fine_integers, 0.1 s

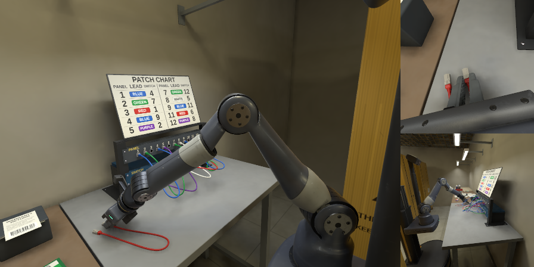R 611 366 866, 65 26 -71, 37 -93 0, 10. Base. Camera -25 585 1298, 66 -71 -22, -74 -68 -3
61082,36572,86556,-27312,-5209,-11244,1038,0,0,0

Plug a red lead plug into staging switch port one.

60869,35782,87745,-27545,-4813,-11178,35,18,-1,-3
